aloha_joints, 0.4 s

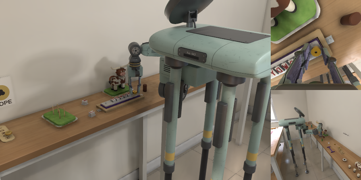R joints 76 100 -74 132 109 -95 88, 559 -45 909, 0 1 -100, -49 -87 -1, 33. Torso joints 620. Base. Camera -578 923 1554, 70 -60 -40, -65 -76 0
[1.327, 1.749, -1.284, 2.305, 1.903, -1.652, 1.536, 0.28, 0.620, 0.000, 0.000, 0.000]

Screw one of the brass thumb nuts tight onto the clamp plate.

[1.308, 1.699, -1.260, 2.301, 1.883, -1.708, 0.661, 0.28, 0.619, 0.000, 0.000, 0.000]
